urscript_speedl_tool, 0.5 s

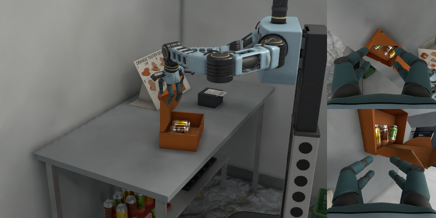R 58 750 2058, -16 67 -72, -15 -74 -65, 35, tips 19 -25 131, 19 25 131, -19 25 131, -19 -25 131. L 22 642 1698, -5 96 29, -45 -28 85, 55, tips 19 36 131, 19 -35 131, -19 -35 131, -19 36 131. Base. Camera 922, 0 38 92, 100 0 0

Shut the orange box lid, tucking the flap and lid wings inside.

speedl(in_tool([-0.001, 0.000, 0.001, 0.00, 0.00, 0.00]), a=5) # right
rq_move(175) # right
set_thumb([0.000, 0.000, 0.000]) # right
set_index([0.000, 0.000, 0.000]) # right
set_middle([0.000, 0.000, 0.000]) # right
set_ring([0.000, 0.000, 0.000]) # right
speedl(in_tool([0.072, 0.021, 0.122, -0.08, -0.09, -0.64]), a=5) # left
rq_move(130) # left
set_thumb([0.000, 0.000, 0.000]) # left
set_index([0.000, 0.000, 0.000]) # left
set_middle([0.000, 0.000, 0.000]) # left
set_ring([0.000, 0.000, 0.000]) # left
set_base([0.000, 0.000, 0.000])
